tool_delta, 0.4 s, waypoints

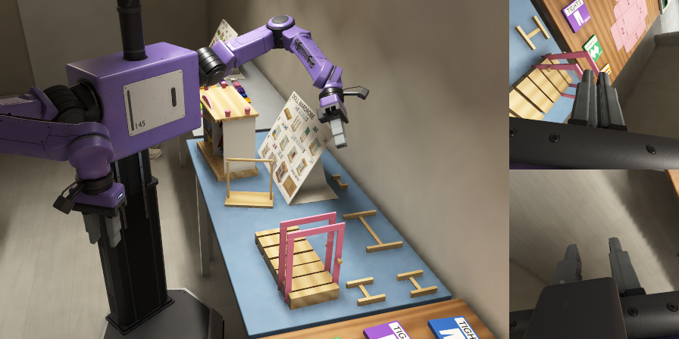R -303 618 819, 0 100 0, 97 0 -23, 34. L 234 578 1189, 11 60 -79, -43 -69 -58, 4. Base. Camera 962, 0 49 87, 100 -1 0

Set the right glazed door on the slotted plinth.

R501502499501500500500 L500499497500499501503 B503500485
